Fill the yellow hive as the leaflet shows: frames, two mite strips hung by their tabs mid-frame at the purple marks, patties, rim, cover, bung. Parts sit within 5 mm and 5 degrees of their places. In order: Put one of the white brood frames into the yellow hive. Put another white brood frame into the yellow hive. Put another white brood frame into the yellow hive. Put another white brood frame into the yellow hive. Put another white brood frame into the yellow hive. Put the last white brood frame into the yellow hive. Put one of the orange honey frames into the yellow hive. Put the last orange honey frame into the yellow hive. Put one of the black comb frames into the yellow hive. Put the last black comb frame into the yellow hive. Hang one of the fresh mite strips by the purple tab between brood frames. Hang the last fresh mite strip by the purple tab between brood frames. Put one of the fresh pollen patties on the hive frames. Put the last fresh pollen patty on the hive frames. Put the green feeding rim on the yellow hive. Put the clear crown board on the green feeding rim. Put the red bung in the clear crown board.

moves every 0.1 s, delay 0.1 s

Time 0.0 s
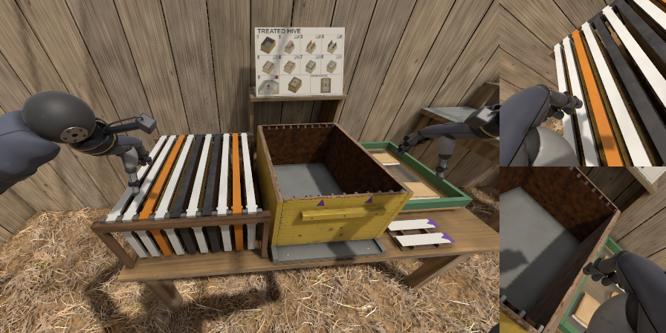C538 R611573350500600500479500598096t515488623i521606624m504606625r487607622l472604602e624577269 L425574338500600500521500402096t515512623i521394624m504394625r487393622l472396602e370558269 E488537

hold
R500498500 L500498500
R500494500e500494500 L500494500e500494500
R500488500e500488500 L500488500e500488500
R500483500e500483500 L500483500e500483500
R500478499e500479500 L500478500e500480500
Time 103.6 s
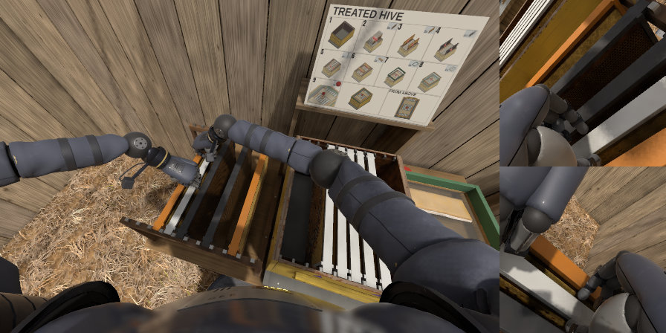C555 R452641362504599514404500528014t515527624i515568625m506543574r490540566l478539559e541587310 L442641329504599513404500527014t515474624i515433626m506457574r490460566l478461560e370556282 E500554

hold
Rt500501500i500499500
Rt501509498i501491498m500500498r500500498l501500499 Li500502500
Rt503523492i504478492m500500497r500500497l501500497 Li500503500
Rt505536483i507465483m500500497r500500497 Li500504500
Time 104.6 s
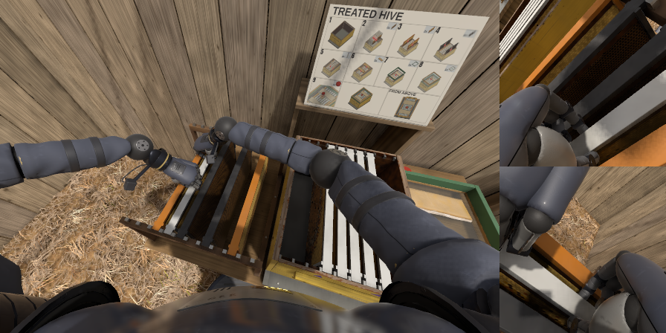C555 R452642362504599514404500528007t515532623i516565624m506543568r490540560l479539555e541587310 L442642329503599513404500527009t515471624i516437625m506457572r490460564l479460558e370557283 E500554

Lt506459479i508539478m500500497r500500497l500500498
Rm500500497r500501498l500501498 Lm500500497r500500497l500500498
Lm500500497r500500497l501499498
L500500500
R500497500m500502499r500501499l500501499 L500496500m500500497r500499498l500499498
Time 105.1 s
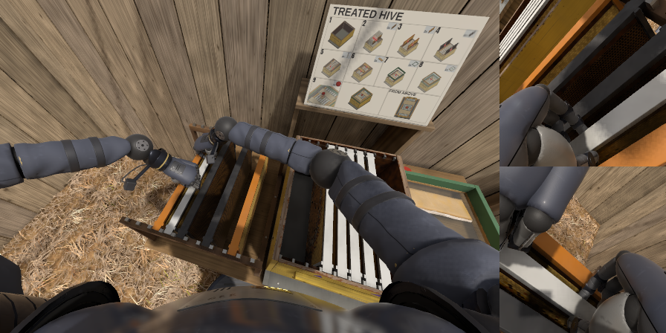C555 R452642362504599514404500529007t515532623i516565624m506543564r490541557l479541552e541587310 L442642329504599513404500527008t515470624i515437625m507457568r490460560l479460554e370557283 E500554

R500491500e503490505 L500491500
R500483500e504483508 L500482500
R500472500r499502499e505481508 L501471499i508540477m500499498r500499498l500499498
R500460498e505481508 L501458498
R500452498e505478509 L501450498
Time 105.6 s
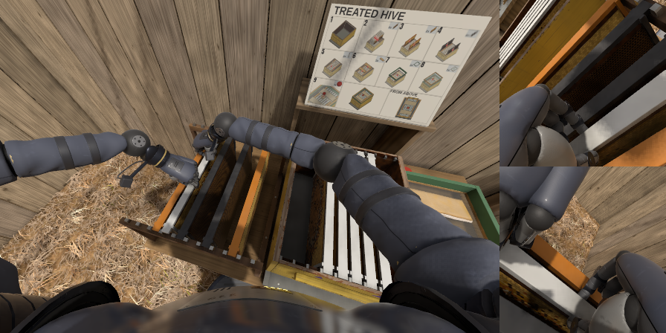C555 R453637362504599513404500529008t515532623i516565624m506545563r490542556l478542551e544582312 L442637328504599513404500527008t515470624i516437625m507456564r490459557l478459552e369555280 E500554

R500443499 L501445499m500499499r499498499
R500440499 L501444499
R500440499 L501443499e498481494
R501442498 L501442499e499480495
R500442498 L501441499e500481496
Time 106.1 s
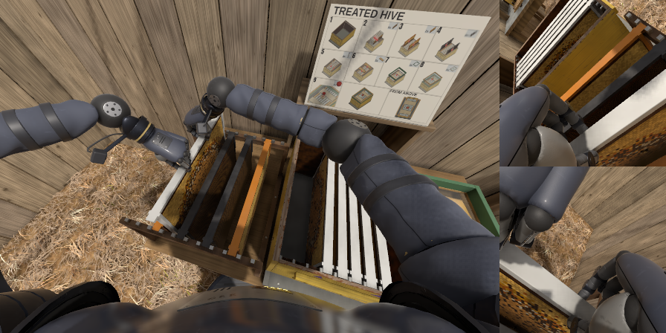C555 R452610362504599513404500529008t515532623i516565624m506545563r490543556l478542551e546569316 L442610329504599513404500527009t515470624i516437625m507455562r490457556l478458551e366545276 E500554

R500442498 L502443498e500483496
R501444498 L503446498e502484499
R505450497 L505451498e504485502
R513461496 L513461497e506486506
R523473494 L523472495e509485510
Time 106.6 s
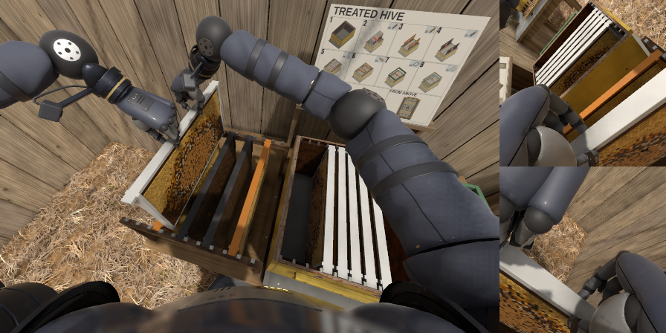C555 R453582362504599513404500528008t515532623i516565624m506545563r490543556l478542551e545554318 L443582328504599513404500527009t515470624i516437625m507455562r490457556l478458551e366536274 E500554

R536484491 L536484492e513486516
R546491488 L547492490e517487521
R552495486 L553496488e521487525
R554496486e548512492 L554496487e525485526
R554497485e547512488 L554496487e530483527
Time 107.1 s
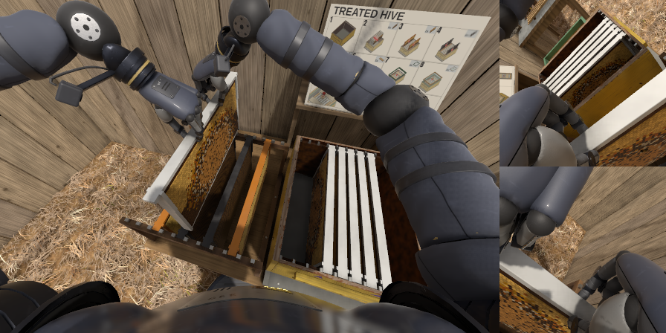C555 R472575358504599514404500529008t515532623i516565624m506545563r490543556l478542551e563553317 L462575324503599513404499527009t516470624i516437625m507455562r490457556l478458551e374529283 E500554

R553497485e547509485 L554496488e533483527
R553496486e546505482 L554496488e537482526
R553496486e545504479 L554497488e540482524
R553497485e543504476 L554497488e542482521
R553496485e542504473 L554496488e546483519
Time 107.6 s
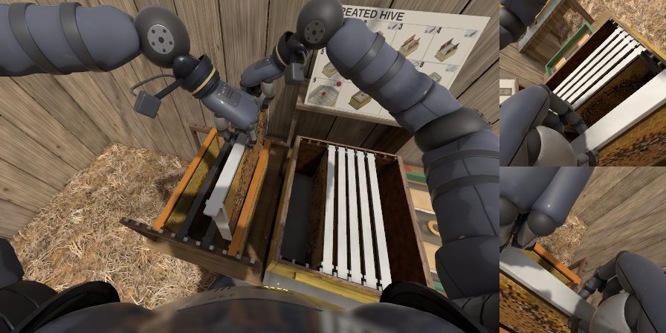C555 R501575351504599514404499529008t514532623i515565624m506545563r490543556l478542551e588559309 L491575318503599512404499527009t516470624i516437625m507455562r490457556l478458551e392520298 E500554

R553496485e540503471 L554496489e548484517
R552496486e538501468 L554496489e551486514
R552497486e536500466 L553496490e551487510
R553497485e534499464 L553495490e552489507
R552496485e531498462 L552495490e552491504
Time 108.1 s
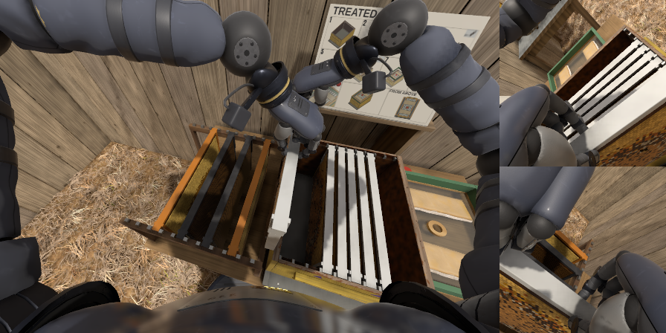C555 R530574345504599514404499529008t514532623i515565624m506545563r490543556l478542551e610560292 L520574312503599512404499528009t516470624i516437625m507455562r490457556l478458551e419512306 E500554

R549496486e527497463 L551496490e550494501
R542496488e521496468 L544496492e543497499
R534496490 L535495495e534499498
R522497493 L522495498e522502500
R512497495 L512495500e512504501
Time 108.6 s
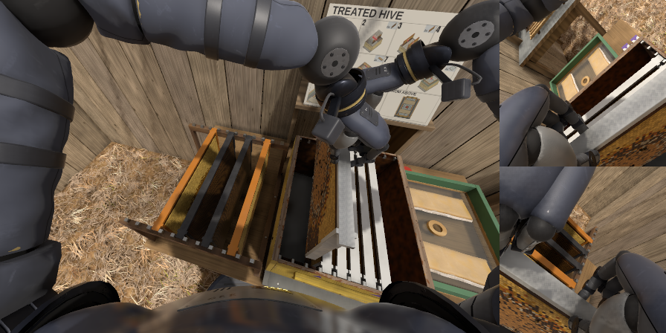C555 R554574339504599514404499529008t514532623i515565624m506545563r490543556l478542551e622559274 L545574306503599512404499528009t516470624i516437625m507455562r490457556l478458551e443510307 E500554

R504496497 L504496502e505503501
Le501501501
Rt507537481i508460478
hold
R498499498
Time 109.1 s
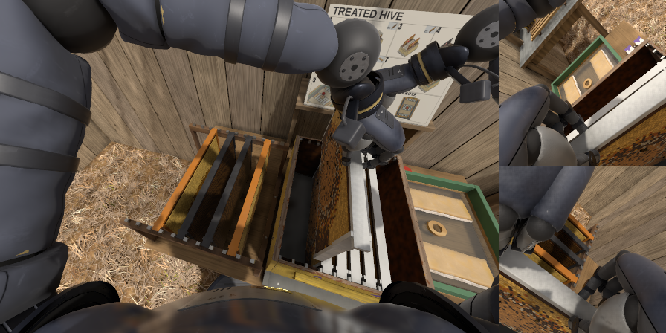C555 R558574339504599514404500529008t514532623i515565624m506545563r490543556l478542551e624558271 L549575305503599512404500528009t516470624i516437625m507455562r490457556l478458551e447511308 E500554

R497502498499501500500 L497499503500500500500
R496506498 L495504504500501500500e495512506
R496514498499501500500 L495512504t503460479e495519510
R497522499 L496520504e497523511
R498529498 L498528504e499529512
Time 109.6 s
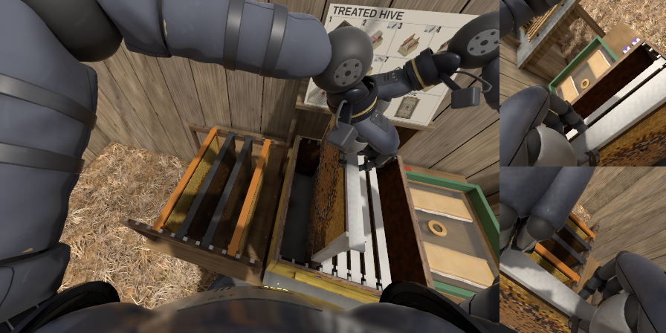C555 R558578338504599513405500530008t514532623i515565624m506545563r490543556l478542551e625559270 L548578306503599512404499529009t516470624i516437625m507455562r490457556l478458551e446515310 E500554

R499535498 L499534503e499536513
R499542498 L499541502e499546514
R499547498 L499546503e500552512
R499549498 L499549503e498558509
R499549498e500505496 L499549502e498563505
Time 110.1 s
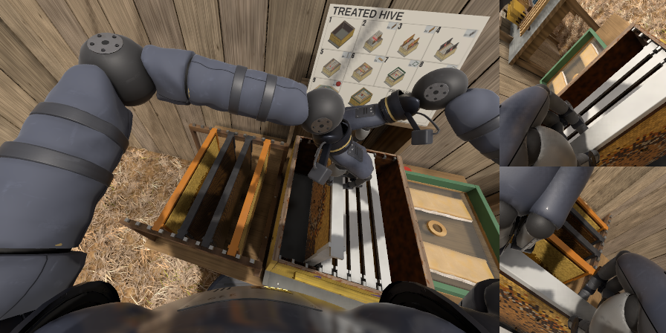C555 R558599339504599512405500530008t514532623i515565624m506545563r490543556l478542551e626564265 L548599306503599511404500529009t516470624i516437625m507455562r490457556l478458551e446537317 E500554

R499549497e499512495 L499547502e497565500
R499546497e498517496 L499545502e497563494
R499539497e497514498 L499539501e498556491
R499530498e498509499 L499530502501500500500e498546489
R498520497e498507500 L498520502e498531491
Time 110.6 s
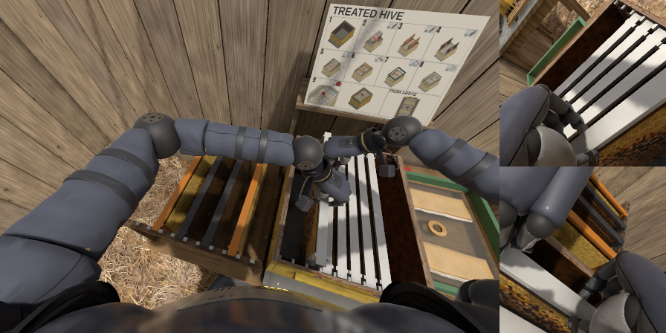C555 R559625338504599512405500530008t514532623i515565624m506545563r490543556l478542551e625570263 L549624305503599511404500529009t516470624i516437625m507455562r490457556l478458551e446569316 E500554

R498512497500500500500e499504500 L498511502e498519494
L498503502e499509497
R498500498 L498499502e499502499
Le499500500
hold
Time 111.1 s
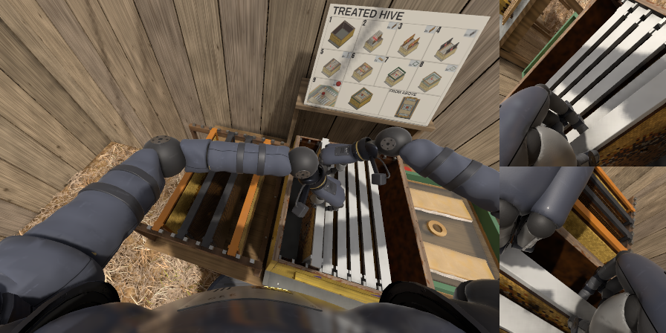C555 R559631338504599513405500530008t514532623i515565624m506545563r490543556l478542551e625572263 L549631305503599511404500529009t516470624i516437625m507455562r490457556l478458551e445580313 E500554

L498498502
R497501497 L499501501
R497504497501499500500 L499505501501499500500
R497508497 L499508501502499499500
R497510498 L498510501
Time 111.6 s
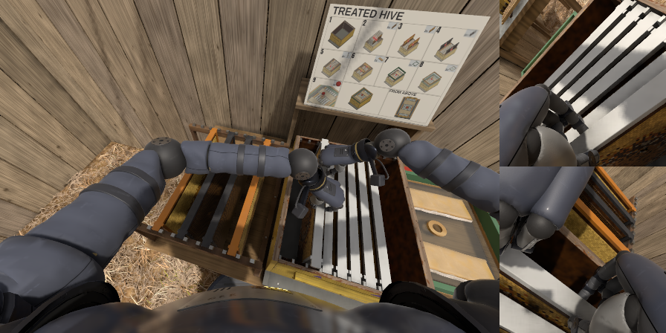C555 R559633338504599513405500530008t514532623i515565624m506545563r490543556l478542551e625573263 L549633305503599511404500529009t516470624i516437625m507455562r490457556l478458551e446581312 E500554

R497511498 L498510501e499514494
R498509498t508537481 L498509502e499516493
R498507497 L498507502e500511495
R498506497 L499504501e500504498
R498506497 Le501502499
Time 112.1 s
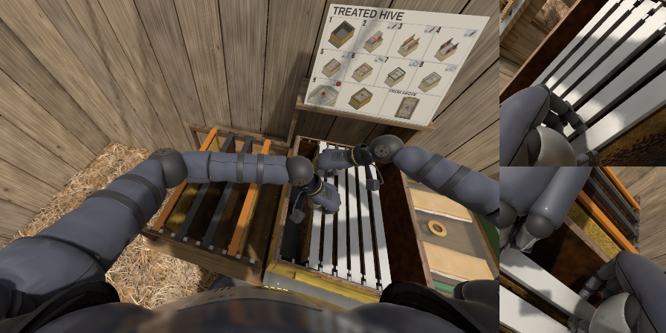C555 R559637339504599514405499530008t514532623i515565624m506545563r490543556l478542551e625575263 L549638306504599513404501528009t516470624i516437625m507455562r490457556l478458551e445587310 E500554

hold
hold
R498509497t504520493i504478492 L499506502t501478492i504522491
Rt500501500i500499500 Lt500499500i500500501
Rt500499500i500502500 Lt500501500i499499500
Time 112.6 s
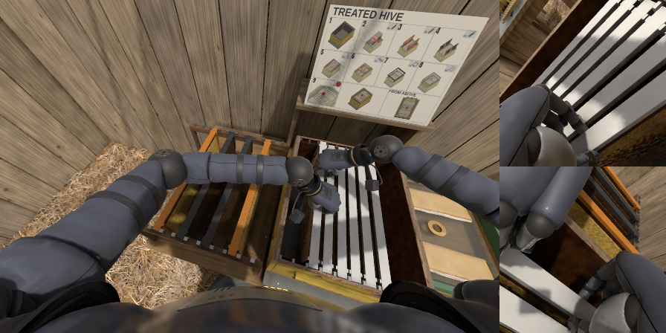C555 R559638339504599514405500530009t514531623i516565624m506545563r490543556l478542551e625575264 L549639306505599513404501528009t516470624i517437625m507455562r490457556l478458551e445587310 E500554

Rt500498500i499503500 Lt499502500i499497500
Lt499503499i499496499
R501503499i500501500
Rt502500499i500498500 Li499496500
Rt503500499i500497500 Li498495500
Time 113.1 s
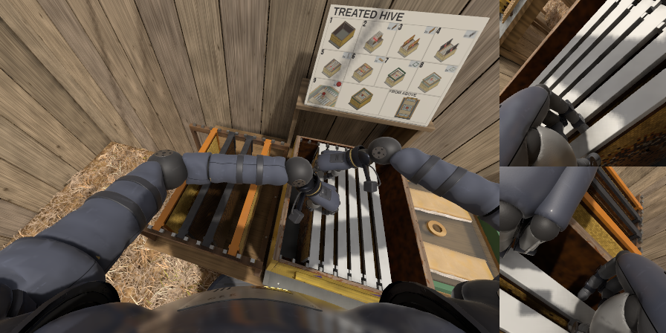C555 R559639339504599514404500529012t512529624i515567624m506545563r490543556l478542551e625576264 L549639306505599513404501528014t516474623i517436625m507455562r490457556l478458551e445588310 E500554

R502500499 L500500501
R502495499t503500499 L500495501i498495499
R499486499t503500499 L499486501i498495499
R495477499t502500499 L495478500
R486477502t500497501i500501500m500500502r500499502l500499501 L485478502500499501500t500501501i500500501m500501503r500502502l500501502
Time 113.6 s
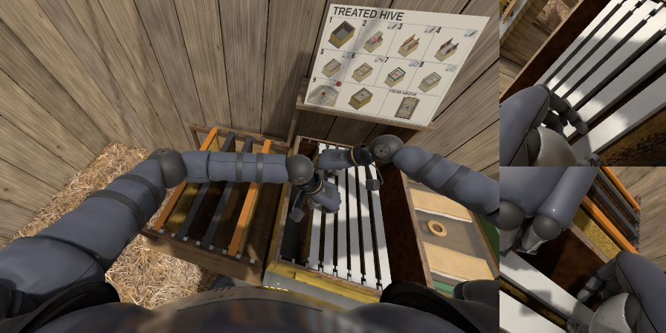C555 R558636338504599514404500529011t515529623i515565625m506545563r490543556l478542551e624574263 L549636306505599513404501528017t515475623i515431624m507455562r490457556l478458551e445586310 E500554

R474485505i500502500m500498506r501496503l501498505 L471486504i501502501m500502507r500501504l500501503
R462493507i500502501m500499504r500499505l500499504 L460494507t500500501m500502507r501503505l501502506e462493503
R453498507t500499501i500502501m500499506r500499503l501498504 L453498508i500501500m500500507r500501506l501501504
R450499508m500501504r500501505l501499504 L450500507m499500505l500500503
R450500507500499500500m500501504l501500504 L450500507m500500502r500499503l500500502
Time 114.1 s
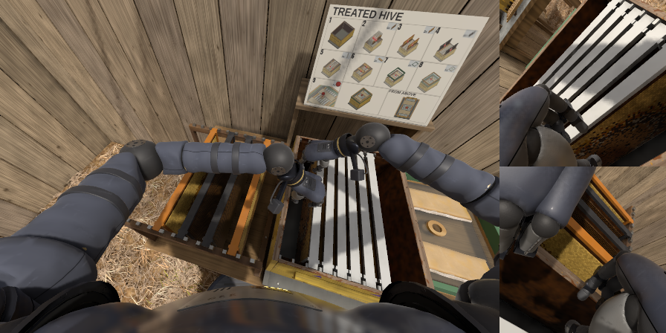C555 R543629341504599513404500529015t515526624i515568626m507544568r490541560l478540555e619578272 L533629308504599513404500527016t515476624i516432625m507457570r490460562l478460556e429582312 E500554

R450499508m500500502r500501503e472513532 L450500507m500500502r500500502
R450499508m500500502r500500502e469511532 L450501507r500500502
R451500508m500500502l500500501 L451501507l500500501
R453502507r500499501 L452502506t500499500r500500501
R461507506r500499501 L460507505
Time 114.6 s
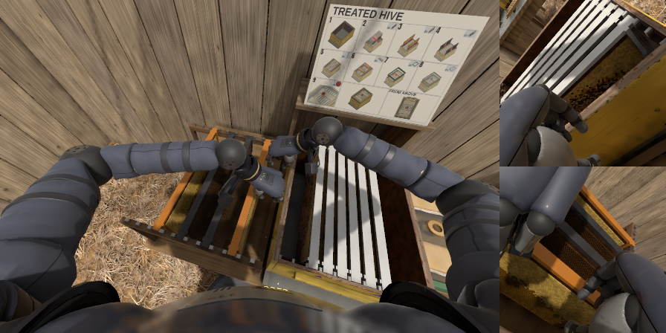C555 R516629345504599513404500529016t515525624i515568626m507544573r490541565l479539559e603585289 L506629312504599513404500527016t515475624i515432625m507457574r490460565l478460558e403580305 E500554

R472515504 L472516504l501501501
R484520502 L485520502
R494518501 L494518501e496503496
R500511500501500500500 L499512500
R501505499 L500505500
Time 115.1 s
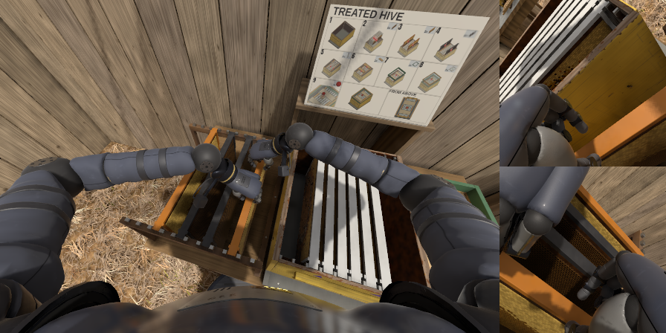C555 R503636347504599513404500529016t515525624i515568626m507544574r490540566l479539560e592591295 L493636314504599513404500528015t516474624i515432625m507457574r490460566l479461560e392580298 E500554

hold
hold
R500499500
hold
hold
R500499500
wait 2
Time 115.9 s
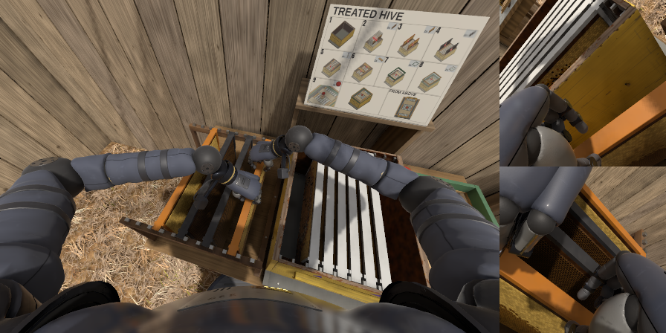C555 R503637347504599514404500529016t515525624i515568626m507544574r490540566l479539560e592592294 L493638314504599513404500527015t516474624i515432625m507457574r490460566l479461560e392581298 E500554

hold
R499505502 L499505500
R498511503 L499509501
R498513501 L499512501
R499512500 L500511500
L500507499
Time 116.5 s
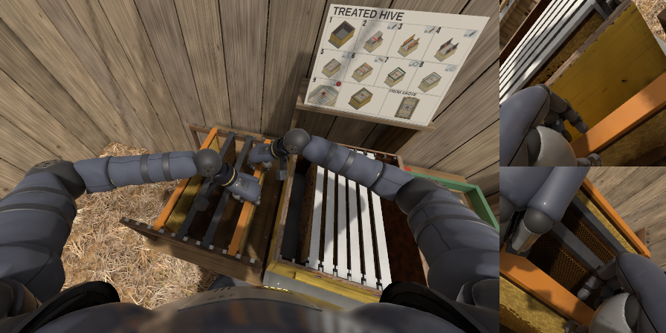C555 R502641348504599514404500529016t515525624i515568626m507544574r490540566l479539560e591593294 L492642314504599513404500527015t516474624i515432625m507457574r490460566l479461560e393582298 E500554

R500502500
hold
Rt500504500i500495500 Lt500496500i500503500
Rt500505500i500494500 Lt500495500i500504500
Ri500494500 Lt500495500i500504500
Rt500501500i500497499 Lt499500500i499500500
